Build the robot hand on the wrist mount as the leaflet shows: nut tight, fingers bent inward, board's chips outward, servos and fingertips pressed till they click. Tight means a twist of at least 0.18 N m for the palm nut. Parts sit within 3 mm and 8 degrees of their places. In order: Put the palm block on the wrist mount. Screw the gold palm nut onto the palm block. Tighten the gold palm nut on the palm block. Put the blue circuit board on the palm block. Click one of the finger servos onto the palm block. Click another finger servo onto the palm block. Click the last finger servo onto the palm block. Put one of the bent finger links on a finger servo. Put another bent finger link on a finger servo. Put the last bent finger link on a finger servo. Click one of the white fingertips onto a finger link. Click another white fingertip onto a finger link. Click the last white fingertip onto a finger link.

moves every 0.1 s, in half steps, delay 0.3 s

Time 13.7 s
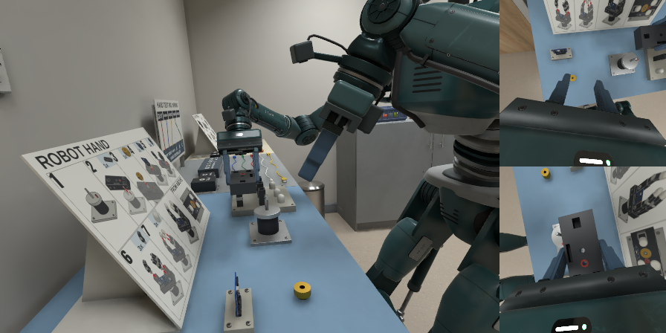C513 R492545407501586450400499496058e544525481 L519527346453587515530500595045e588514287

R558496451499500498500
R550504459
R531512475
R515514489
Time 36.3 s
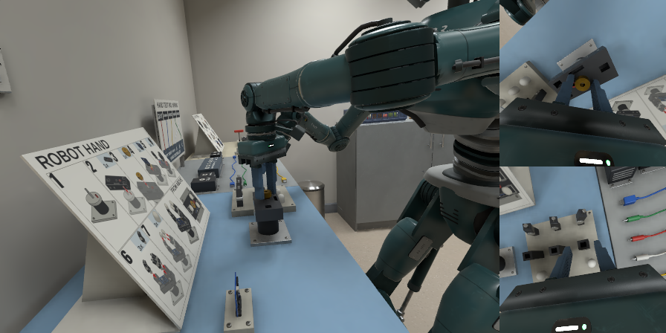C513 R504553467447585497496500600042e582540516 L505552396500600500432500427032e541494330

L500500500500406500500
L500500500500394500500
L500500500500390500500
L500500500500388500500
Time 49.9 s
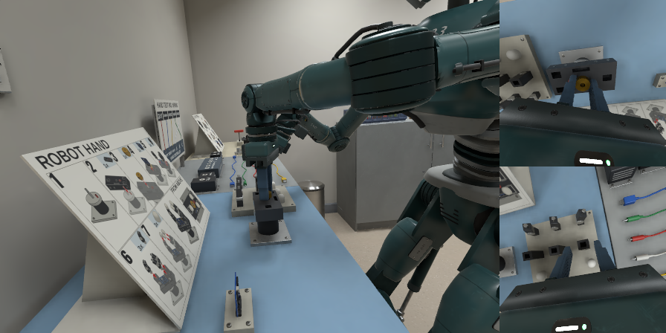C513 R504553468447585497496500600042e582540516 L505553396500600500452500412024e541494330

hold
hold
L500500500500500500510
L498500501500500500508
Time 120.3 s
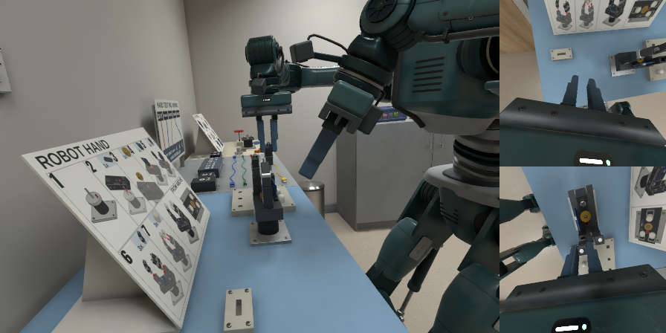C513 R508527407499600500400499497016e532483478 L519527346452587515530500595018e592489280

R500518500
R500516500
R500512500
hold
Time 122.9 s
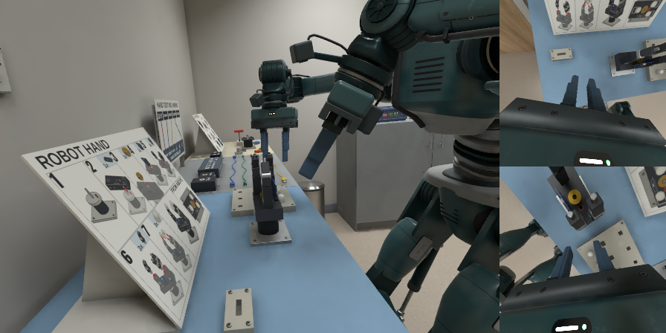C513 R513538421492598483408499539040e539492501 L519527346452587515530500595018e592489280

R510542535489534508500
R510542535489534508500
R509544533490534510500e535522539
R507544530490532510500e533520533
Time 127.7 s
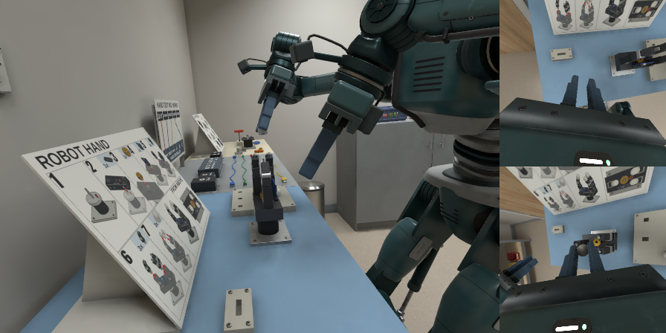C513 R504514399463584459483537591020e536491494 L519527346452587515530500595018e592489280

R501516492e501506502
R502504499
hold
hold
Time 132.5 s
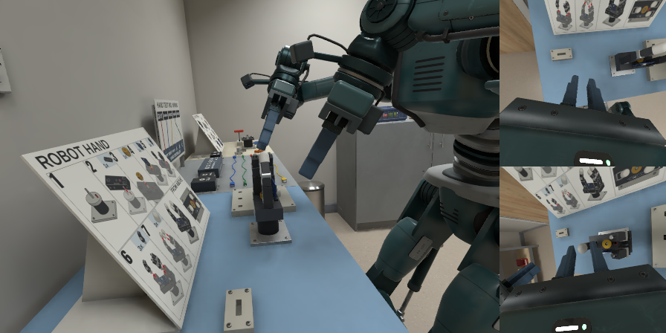C513 R504520395460581457486541590031e535495490 L519527346452587515530500595018e592489280

R521548591516484508500e548510584
R522558585516484508500e551510574
R520562579514484509500e556514571
R519566578514484512500
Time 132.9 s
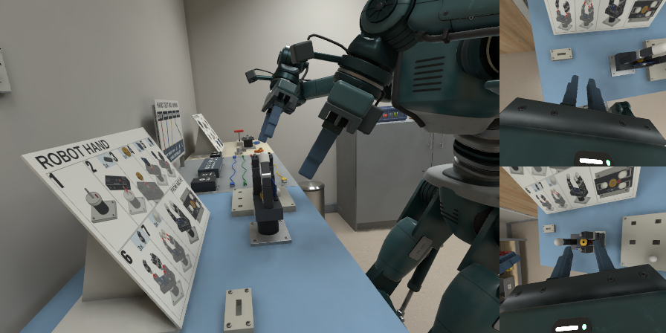C513 R507521413459583461474531592040e542494506 L519527346452587515530500595018e592489280

R519570575514484512500
R519574570514484512500
R519576568513484511500
R517574562511484512500
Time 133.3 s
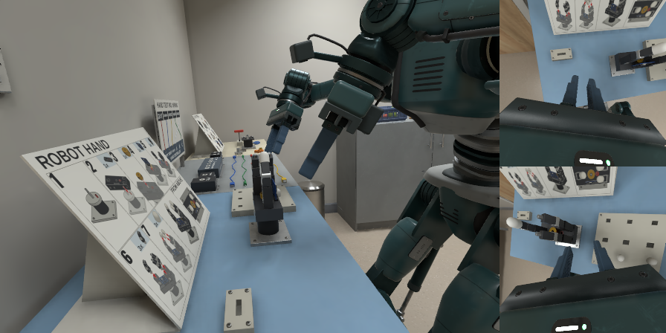C513 R512536433457583466460516590040e558498525 L519527346452586515530500595018e592489280

R513568552510486510500
R509554536509490509500
R502538520505494506500
R501522509502496503500
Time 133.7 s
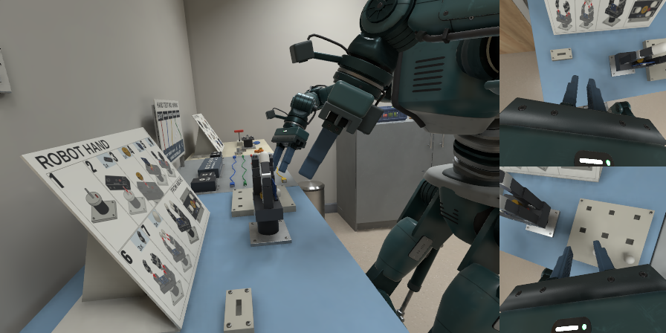C513 R515552447453582468448504586040e571501534 L519527346452587515530500595018e592489280

R501508504
hold
hold
hold
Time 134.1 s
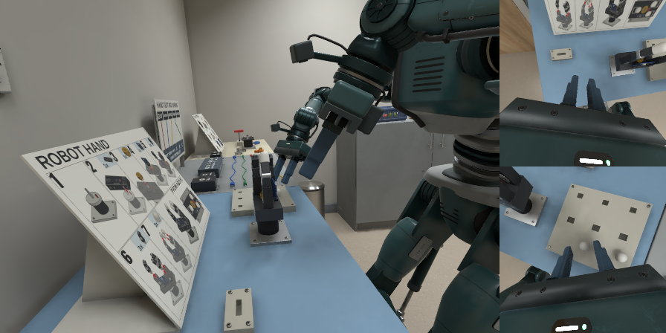C513 R516559451452582468444499583040e574502535 L519527346452587515530500595018e592489280

R496512498
R492522496
R492524496
R494520495e490506493
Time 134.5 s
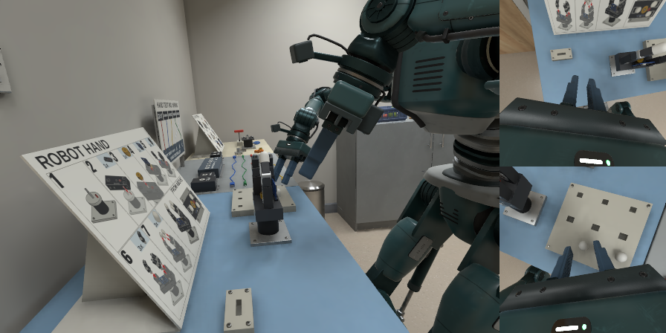C513 R516559451452582469444499583040e574502535 L519527346452587515530500595018e592489280

R495520496e491504494
R495520496
R498518497
R498514497
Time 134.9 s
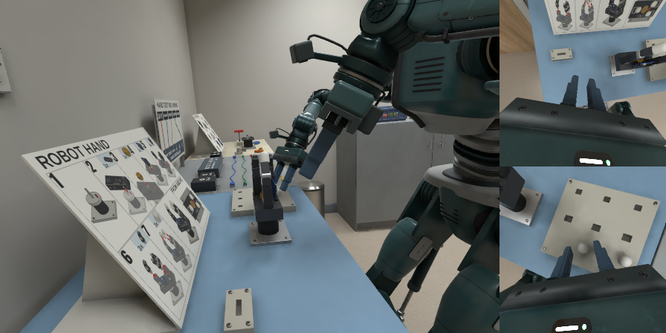C513 R514564450452582469445499583040e572504534 L519527346452587515530500595018e592489280

hold
hold
R500500500500500500460
hold
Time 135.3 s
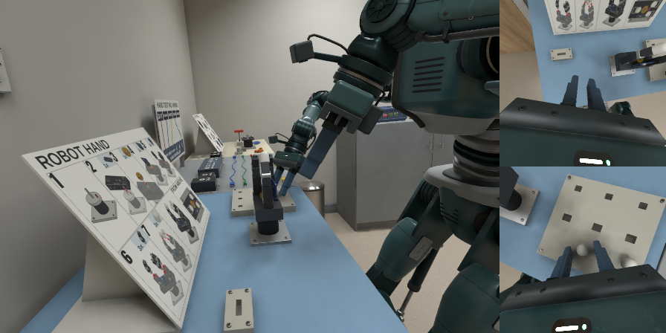C513 R513568449452582469445499583040e571506533 L519527346452587515530500595018e592489280

hold
hold
hold
hold
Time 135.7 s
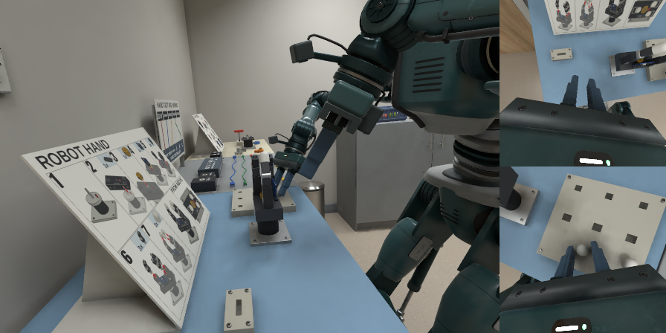C513 R513568449452582469445499583026e571506533 L519527346452587515530500595018e592489280

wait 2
R500488500
R500472500503500500500
R498446497508500501500
R494424492513502501500
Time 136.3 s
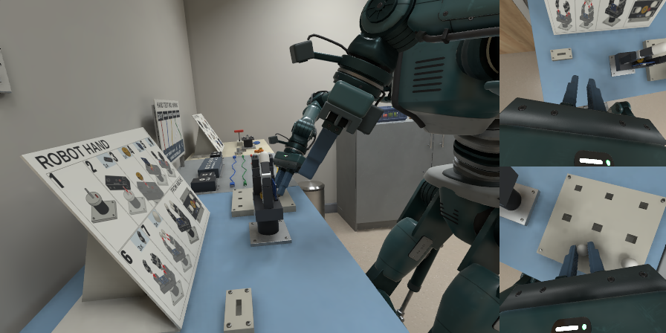C513 R514568449452582469445499583020e571506533 L519527346452587515530500595018e592489280

R490408480514502499500e455468478
R489402468517502500500e438466466
R484404454518502502500e423468445
R482412444518500502500e417466429
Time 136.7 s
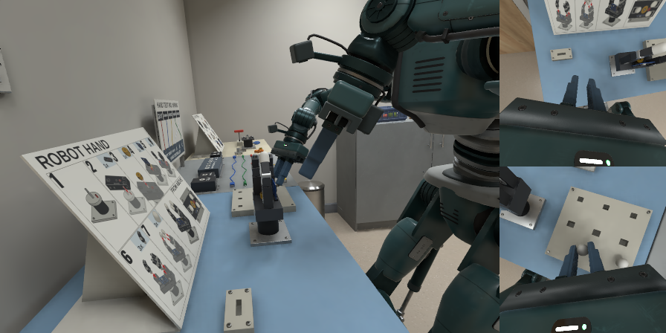C513 R513557449451583473445495583020e568503532 L519527346452587515530500595018e592489280

R478422432517502500500e415462416
R477428423517502500500
R475438414517502500500
R474448410517502503500
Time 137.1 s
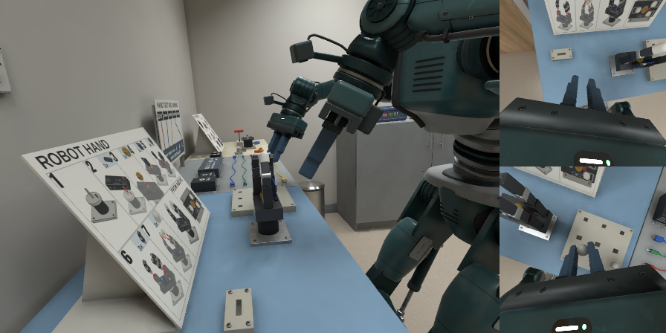C513 R510534438451586486446483582020e548493516 L519527346452587515530500595018e592489280

R474460405517502503500
R474472405516500501500
R475492417513500501500
R479510436511500502500
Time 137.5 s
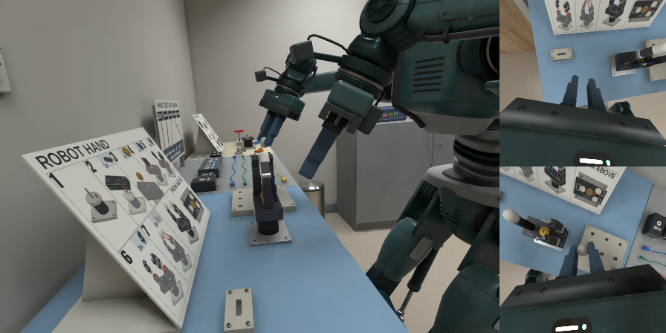C513 R505523421451587496447474581020e537487497 L519527346452587515530500595018e592489280

R485520466507500503500
R493524490504500502500
R497516502
hold
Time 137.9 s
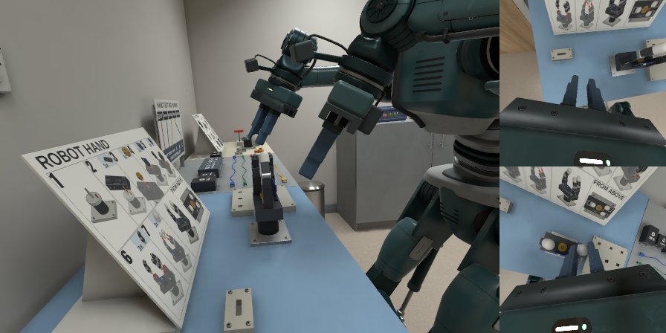C513 R500520404451587506448465578020e532482475 L519527346452587515530500595018e592489280

hold
hold
R501504502
R500508503
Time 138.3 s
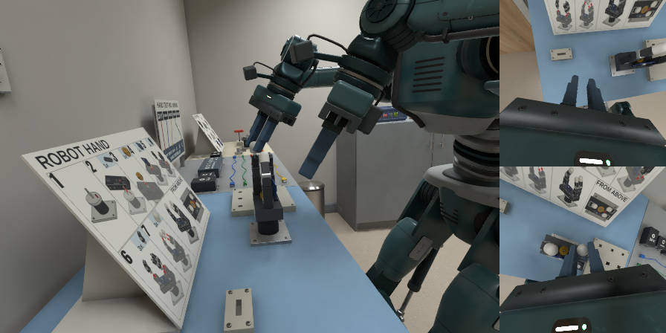C513 R499523403450586508448463577020e532484473 L519527346452587515530500595018e592489280

R499510506
R500512507
R499512506
R498510504
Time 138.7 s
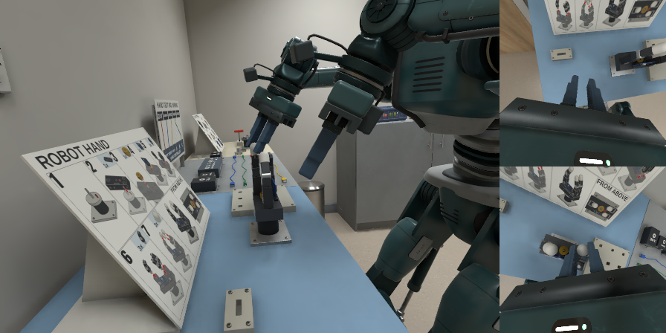C513 R499525403450586508448463577020e532484473 L519527346452587515530500595018e592489280

R500508503
hold
hold
R501512504
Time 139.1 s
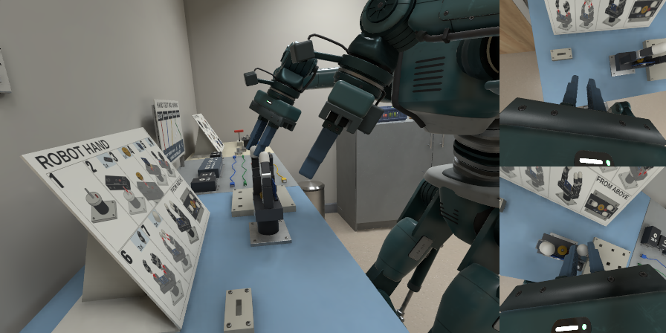C513 R499526404449586507448463577020e532485474 L519527346452586515530500595018e592489280

R500520507
R500524510500500497500
R500526510
R499520508
hold
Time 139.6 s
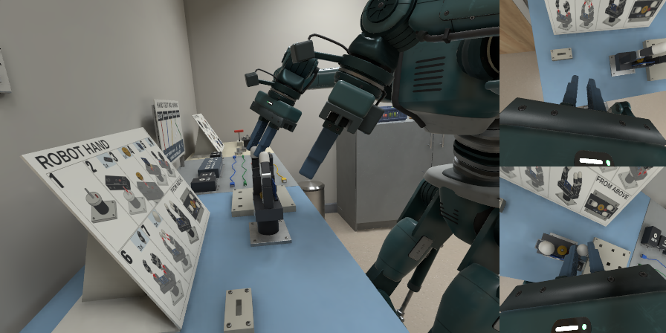C513 R499527404449586507448463577020e532486475 L519527346452586515530500595018e592489280

hold
R499520506
R498514504
R498510501
R500504500
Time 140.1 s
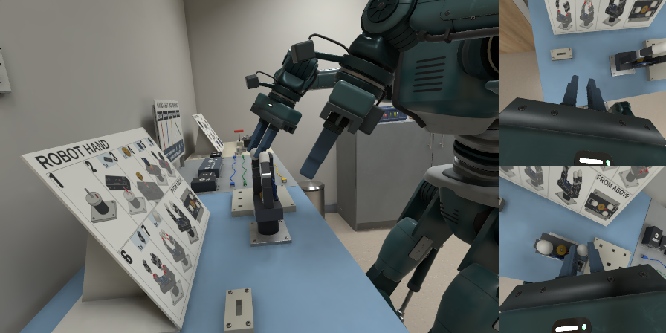C513 R499527405449586507448463577020e532486476 L519527346452586515530500595018e592489280

R499502498
R499500498
hold
hold
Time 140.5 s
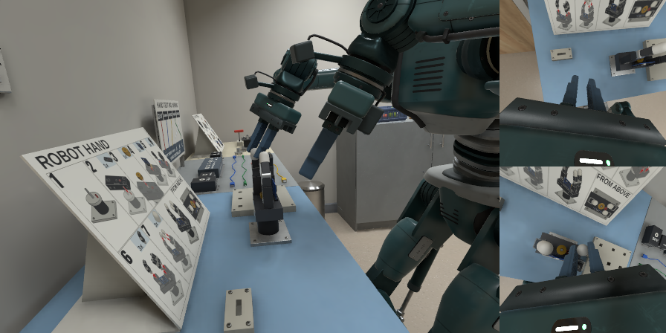C513 R499527405450586507448463577020e532486475 L519527346452587515530500595018e592489280

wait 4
R502500499500500500510
R502500499500500500508
R500500500
hold
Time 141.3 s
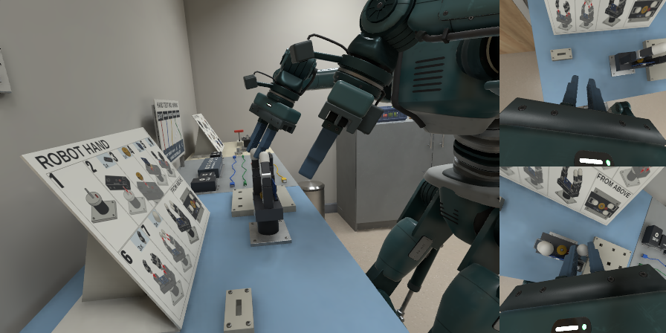C513 R499527405450586508448463577020e532486475 L519527346452587515530500595018e592489280

R498494497
R499484491
R501470487
R501458484497500500500
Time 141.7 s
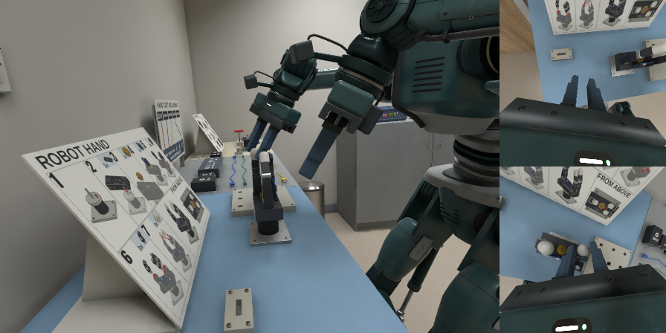C513 R499527404450586508448463577028e532486475 L519527346452587515530500595018e592489280

R505456494494500499512
R509466513493500500500
R512488541493500500500
R516510567490498500500
